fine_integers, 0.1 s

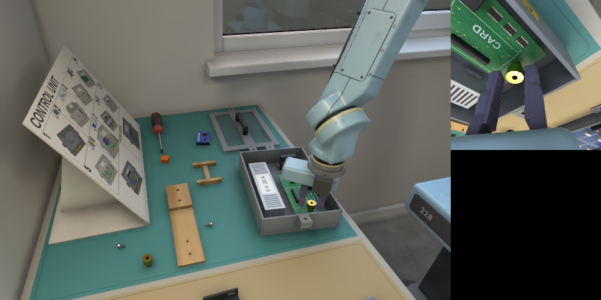R 436 -92 46, 0 0 -100, -81 59 0, 25. Base. Camera 739 308 495, -21 -80 -57, -97 25 1
43566,-9209,4586,-14263,27970,31,2462,0,0,0

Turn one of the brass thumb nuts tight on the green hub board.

43317,-9732,4577,-20376,23905,38,2462,-2,23,0
